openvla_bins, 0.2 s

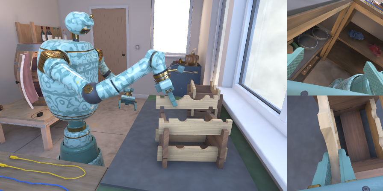R 135 33 783, 43 86 27, -1 30 -95, 15. L -124 95 1351, 4 62 -78, -97 -16 -18, 110. Base. Camera 487, 1 -95 -30

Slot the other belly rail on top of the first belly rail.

129 138 130 128 127 128 1 128 128 128 128 128 128 255 128 128 128
